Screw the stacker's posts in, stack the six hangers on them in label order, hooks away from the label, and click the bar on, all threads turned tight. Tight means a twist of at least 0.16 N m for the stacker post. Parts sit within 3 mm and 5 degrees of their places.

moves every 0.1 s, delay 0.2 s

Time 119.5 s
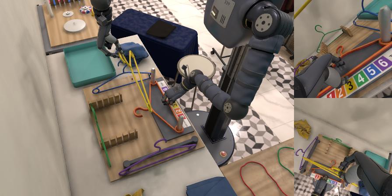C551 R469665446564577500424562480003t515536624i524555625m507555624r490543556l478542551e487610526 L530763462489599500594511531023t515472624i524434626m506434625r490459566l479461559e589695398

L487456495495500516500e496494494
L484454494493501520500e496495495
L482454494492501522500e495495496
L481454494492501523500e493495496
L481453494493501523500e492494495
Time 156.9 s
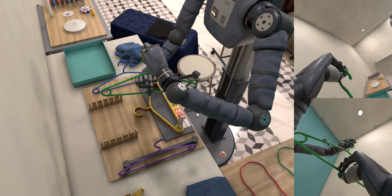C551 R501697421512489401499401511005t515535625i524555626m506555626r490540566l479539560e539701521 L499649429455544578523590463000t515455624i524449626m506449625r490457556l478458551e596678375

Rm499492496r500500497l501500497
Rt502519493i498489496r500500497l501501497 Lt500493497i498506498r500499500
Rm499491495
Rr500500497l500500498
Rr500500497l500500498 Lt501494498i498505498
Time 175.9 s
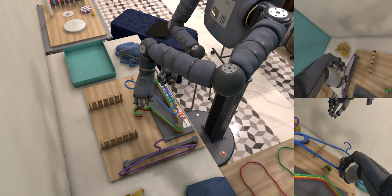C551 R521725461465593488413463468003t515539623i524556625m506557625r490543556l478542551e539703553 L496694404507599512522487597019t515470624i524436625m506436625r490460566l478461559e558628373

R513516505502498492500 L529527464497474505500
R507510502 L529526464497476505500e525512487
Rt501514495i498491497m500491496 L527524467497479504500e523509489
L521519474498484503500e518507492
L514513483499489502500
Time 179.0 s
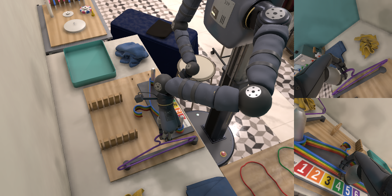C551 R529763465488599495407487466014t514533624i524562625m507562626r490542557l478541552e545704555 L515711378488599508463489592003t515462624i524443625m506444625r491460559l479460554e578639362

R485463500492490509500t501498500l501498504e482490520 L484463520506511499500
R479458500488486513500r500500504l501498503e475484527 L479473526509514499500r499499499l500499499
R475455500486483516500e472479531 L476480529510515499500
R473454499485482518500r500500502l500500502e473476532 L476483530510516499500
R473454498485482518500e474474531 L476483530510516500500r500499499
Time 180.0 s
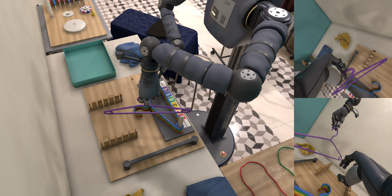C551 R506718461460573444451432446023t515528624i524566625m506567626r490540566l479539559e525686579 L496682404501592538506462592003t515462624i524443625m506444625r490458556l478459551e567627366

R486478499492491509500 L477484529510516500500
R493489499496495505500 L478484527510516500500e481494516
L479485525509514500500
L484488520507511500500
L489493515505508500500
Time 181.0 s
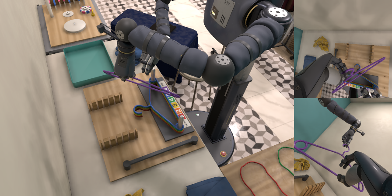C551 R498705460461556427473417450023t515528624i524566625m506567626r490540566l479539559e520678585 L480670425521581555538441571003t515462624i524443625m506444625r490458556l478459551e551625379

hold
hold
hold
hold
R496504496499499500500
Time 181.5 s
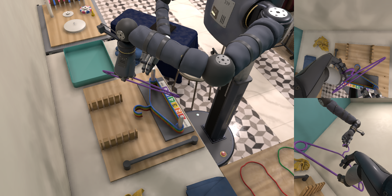C551 R498705460461556428473417450023t515528624i524566625m506567626r490540566l479539559e520678585 L480670425521581555538442572003t515462624i524443625m506444625r490458556l478459551e551625379

R492508491498497500500
R489512487497496499500
R487513485497496499500
R489512485498498500500
R492510486499499500500
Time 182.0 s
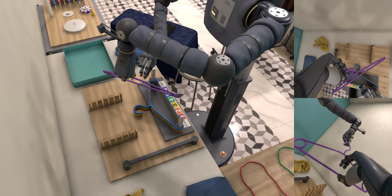C551 R496708457463555425475416452023t515528624i524566625m506567626r490540566l479539559e519680582 L480670425521581555538442572003t515462624i524443625m506444625r490458556l478459551e551625379

R495508488
R496507490
R497504494
hold
hold
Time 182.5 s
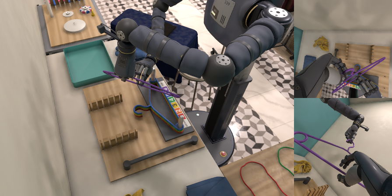C551 R491714450466553423476415453023t515528624i524566625m506567626r490540566l479539559e517683574 L480670425521581555538442572003t515462624i524443625m506444625r490458556l478459551e551625379

Rt500503501i500496500m500495500
Rt500504501i500495500m500494500
Rt500504500i500495500m500494500
Rt500506500i500494500m500494500
Rt500506500i500495500m500494500
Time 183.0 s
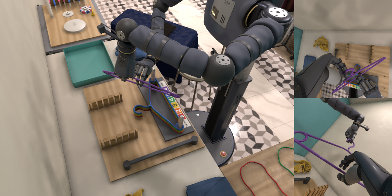C551 R491714449465553423476415453016t515530625i524562626m506562626r490540566l479539559e517683574 L480670425521581555538442572003t515462624i524443625m506444625r490458556l478459551e551625379

Ri500494500m500494500
Rt500506500i500494500m500494500
Rt500502499i500497500m500498499 Lt500486495i498507498r500499499
Rt500509497i499497498m500496497r500500499
Rt501515494i498494497m499493495r500500497l501501498
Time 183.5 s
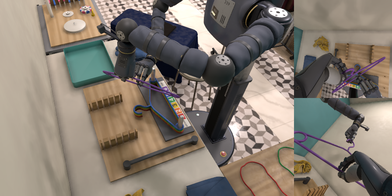C551 R491714449465553423476415453005t515536626i524556626m506556627r490540566l479539559e517683574 L480670425521581555538442572004t515462624i524443625m506444625r490458556l478459551e551625379

Rt502519492i498492496m499491495
Rt502518493r500500497l501500497
Rr500500497l500500497
hold
Rr500500497l500500498
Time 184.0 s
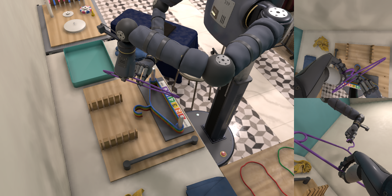C551 R491714449465553423476415453003t515537624i524555625m506555625r490540563l479539557e517683574 L480670425521581555538442572003t515462624i523443625m506444625r490457556l478459551e551625379

Rr500500497l500501498 Lt501489496i500505498m500505498
Lt500496499i500502499m500502499
Rr499501498l500501498 Lt500501500i500499500m500499500
Lt500502500i499498500m500498500
Lt500503500i499497500m500497500
Rr500501499l500501499 Lt500504500i500496500m500496500
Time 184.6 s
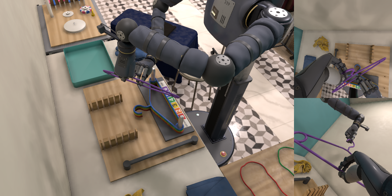C551 R491714449465553423476415453003t515537624i524555625m506555625r490541558l479541553e517683574 L480670425521581555538442572006t515464624i523442625m506443625r490457556l478459551e551625379

Lt500507500i501493500m500493500r500502504l500501502
Lt500506500m500494500r500501503l501502505
Rr500501499 Lt500505500i501496500r500502507l500501504
Lr500501504
Ll500500502
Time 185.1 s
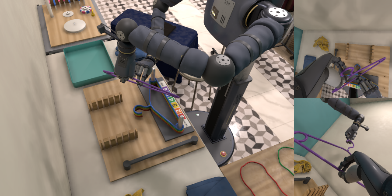C551 R491714449465553423476415453003t515537624i524555625m506555625r490542557l478542552e517683574 L480670425521581555538442572021t515471624i523434625m506435625r490459559l478460555e551625379

Lr500500502
L500499499r500500502
L498492495r500500502l500500502
R501500500 L497485489t500505500i500495500m500495500r500500502
R505501502501503499500 L499486482499498500500t500507500i500493500m500493500r500500502
R510503503503505496500 L503494478497495500500l501500501
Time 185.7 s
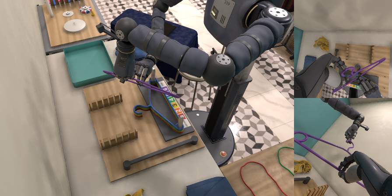C551 R491714449465553423476415453003t515537624i524555625m506555625r490542556l478542551e517683574 L479668423521581555538442572024t515473624i524433625m506434625r490460564l478460558e551624379

R515504505506508494500e512507505 L511514479494492500500l501501501
R519504506507510493500 L518534483491490499500
R522506507509511491500 L522546485490488499500
R523507507509512490500 L521547486490488499500e512515490
R523508508510512490500 L521547486491488499500e512513491
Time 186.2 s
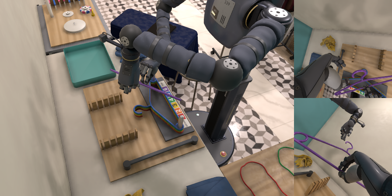C551 R498716452462563433461423450003t515538624i524556625m506555625r490542556l478542551e522686575 L484675413515586549528449581037t515479624i524427625m506427625r490460566l479461560e556625374

R523508508510512491500 L521547486491488499500
R523508508510512491500 L521545486491488500500
R523508508510512490500 L520542487491489500500
R523507508510512490500 L517536489492490500500
R522507508509512491500e516514483 L514532491493492499500
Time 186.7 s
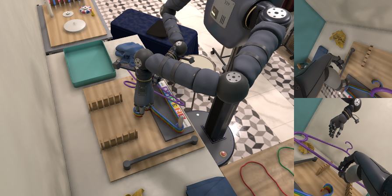C551 R510721457462580454438441449003t515538624i524556625m506555625r490542556l478542551e528692573 L495700405506593536508464593037t515479624i524426625m506427625r490460566l479461560e562633370

R521508508509513491500e517514481 L515535490493491499500
R522510507510513490500 L517540489492490499500
R522512507510512491500 L520544487491489499500
R521514507509510492500 L521546486490488500500e501520505
R517514506506508494500 L521547486490487500500e500521507
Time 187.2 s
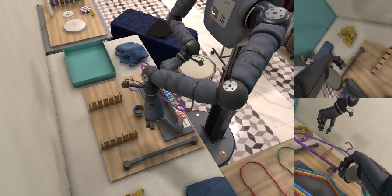C551 R521726462469592475420461456003t515538624i524556625m506555625r490542556l478542551e537699564 L502718400502597525493475597037t515479624i524426625m506427625r490460566l479461560e564642370

R512512505504506495500 L521547487491488499500e500524509
R505508503t501516494i498491496m500492496r500501500 L520545487491488499500e500525510
R501503501501501499500 L518542488491489500500e500524511
L514533490493492500500e499519510
L510523493495494500500
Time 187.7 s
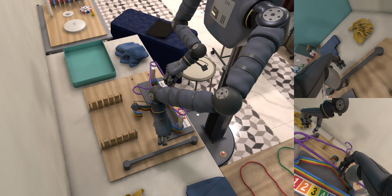C551 R529732465476596489411474463003t515538624i524556625m506555625r490542556l478542551e545703559 L513743392500600508471492595037t515479624i524426625m506427625r490460566l479461560e564654374

L505511496
hold
L500500501
L500500501
hold
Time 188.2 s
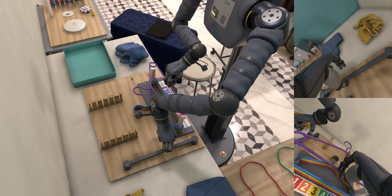C551 R529732465477597489411474463003t515538624i524555625m507556625r490543556l478542551e545704559 L518753388499600500462500592037t515479624i524426625m506427625r490460566l479461560e564660377

hold
R500507500502501499500t502519493i498490496m499490495 L500510500
R499513500504502497500 L500520500
R499515499504502495500t503519493 L501526500
R498513499503501495500m498490495 L500526500
R499514500502500497500 L500523500
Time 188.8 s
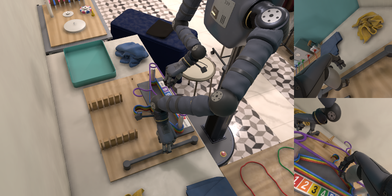C551 R529735466478597492410477464002t515538624i524555625m507556625r490543556l478542551e546704558 L518758388500600500462499593037t515479624i524426625m506427625r490460566l479461560e564663379

R500516500 L500518500t500496500i500503500m500504500
R500519501e499499502 L500510501t500488500i500511500m500512500
R500521500500500499500e498499501 L500503500
R499529500501500497500e499500500 Lt500490500i500511500m500510500
R499535499502500494500 L500500500500500499500t501497499i500501499m500502499
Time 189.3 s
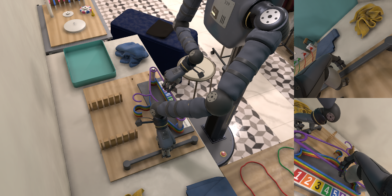C551 R528744465483598495408483464002t516538624i524555625m506556625r490543556l478542551e547704557 L518768388500600500462499593029t515475624i524430625m506432625r490460566l479461560e563669384

R499533500502500493500 L500500500t501491497i499503499m500504498r500500497l500499498
R499526500502500494500t502514495i498492497m500492496 Lt502483494i499505498m500507496l501500497
R500514500t501505499i499497499m500497499 Li499507498m500508496r500500497l501500497
R500504500t500499500i500501500m500501500 Lt502484495i499508498m499510496r500500497l501500498
Rt500498500i500502500m499502500 Lr500500497l500500498
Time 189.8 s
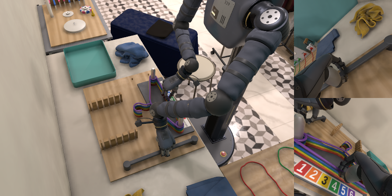C551 R528760465492600499407492463003t516538624i524555625m506556625r490543556l478542551e547705556 L518768388500600500462500593014t515467623i523438625m506438625r490460564l479461558e563669385

Rt500497500i500503500m500503500 Lr500500497l500500498
Rt500496500i500504500m500504500 Lt501483494r500500497l500500498
Rt500494500i500506500m500507500r500498503l500499501
Rr500497504l501498505 Lr500499497l500499498
Rr500498506l500499504
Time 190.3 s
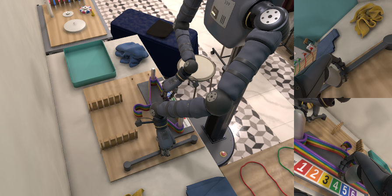C551 R528761465493600499407493463009t515535624i524558625m506559626r490543556l478542551e547705556 L518768388500600500462500593013t515467624i523439625m505439625r491460560l479461555e563669385

Rl500499503
Rl500500502 L501498500r499499499l500499499
Rr500500502 L500490500e499492495
Rr500500502l500500502 L500480500e499487490
Rr500500502 L500469499i499508497m500509496r500499499l500499499e502482485
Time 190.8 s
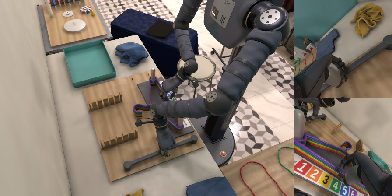C551 R528761465493600499407493463020t515529624i524564625m506565626r490540563l478540556e547705556 L518768388500600500462500593013t515467623i523438625m505439625r490459557l479459552e563669384

R500498500r500500502l500500502 L500460500e504479482
R501489500l501500501 L500451500e504474481
R500478500l501500501 L500447500e505472481
R498463501 L499444500e506471482
R495454505501499499500t500496500i499505500m500504499 L497445502500501500500e504473486
